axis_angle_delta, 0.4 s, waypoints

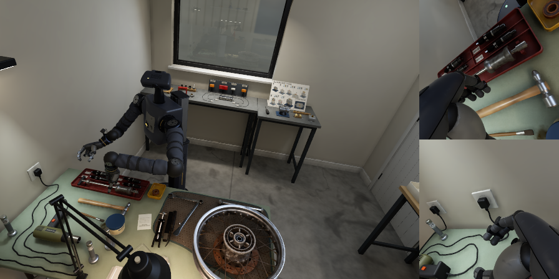R 548 -23 202, 61 61 -50, 71 -71 0, 43, tips 15 17 124, 23 76 125, 6 76 125, -10 40 66, -22 39 59. L 489 279 190, 38 17 -91, 51 78 36, 83, tips 15 2 125, 21 -96 125, 4 -96 125, -12 -96 122, -28 -96 106. Base. Camera 725 1283 1157, -57 -62 -54, -78 62 11

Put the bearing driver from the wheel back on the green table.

right position: 0.0 0.0 0.0; gripper: 4.3; thumb: 0.0 0.0 0.0; index: 0.0 0.0 0.0; middle: 0.0 0.0 0.1; ring: 0.0 0.0 0.0; little: 0.0 0.0 0.0
left position: -0.8 1.7 4.5; rotation: 0.15 -0.70 0.69 24.6; thumb: 0.0 0.0 0.0; index: 0.0 0.0 0.0; middle: 0.0 0.0 0.0; ring: 0.0 0.0 0.0; little: 0.0 0.0 0.0
base: 0.0 0.0 0.0
